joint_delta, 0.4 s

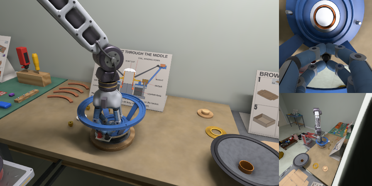R joints 48 15 125 -3 42 35, 573 -310 94, -6 1 -100, 16 -99 -2, 0, tips 19 -5 146, 18 6 146, -18 9 147, -18 -7 147. Torso joints 330. Base. Camera 109 -533 488, 87 21 -45, 26 -96 5

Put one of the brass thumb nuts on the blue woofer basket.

R500491495502512498500t500509496i500487494m500484493r500515493 B500500500
